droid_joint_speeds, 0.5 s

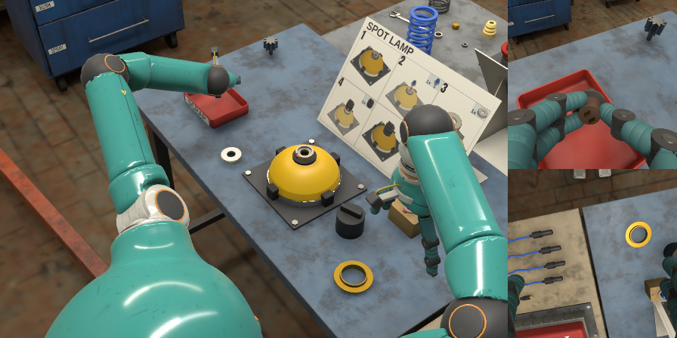R joints 152 49 -87 89 128 -97 -17, 439 -21 320, 0 0 -100, 0 100 0, 126, tips 0 -75 146, 12 74 147, -12 74 147. L joints 76 118 -83 95 -132 47 10, 433 775 95, 33 71 -62, 91 -41 1, 11, tips 0 14 145, 12 -13 146, -12 -15 147. Torso joints 387. Base. Camera -66 -562 1193, 28 65 -71, 90 -43 -3

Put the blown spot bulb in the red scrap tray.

[0.00, 0.00, 0.00, 0.00, 0.00, 0.00, 0.00, 0.00, 0.000, 0.000, 0.000, 0.000, 0.000, 0.000, 0.000, 0.000, 0.000, -0.01, -0.02, -0.01, -0.02, -0.02, -0.02, 0.02, 1.00, 0.000, 0.008, 0.004, 0.000, -0.005, 0.002, 0.000, -0.003, 0.002, 0.000, 0.000, 0.000, 0.000]
